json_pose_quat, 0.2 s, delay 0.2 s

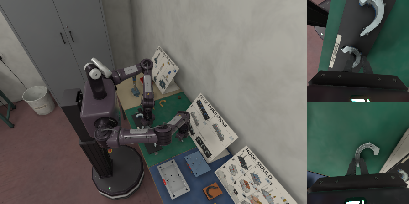R 566 -92 13, 0 0 -100, 76 65 0, 12. L 331 48 33, 1 0 -100, 85 53 1, 26. Base. Camera 248 -741 1207, 10 66 -74, 99 -16 0
{"right": {"position": [0.566, -0.092, 0.013], "rotation": [0.000, -0.418, -0.908, -0.001], "gripper": 0.012}, "left": {"position": [0.331, 0.048, 0.033], "rotation": [0.002, 0.483, 0.875, 0.002], "gripper": 0.026}, "base": [0.000, 0.000, 0.000]}

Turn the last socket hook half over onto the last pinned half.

{"right": {"position": [0.566, -0.091, 0.029], "rotation": [0.000, -0.418, -0.908, -0.007], "gripper": 0.000}, "left": {"position": [0.332, 0.048, 0.049], "rotation": [0.003, 0.485, 0.874, -0.003]}}
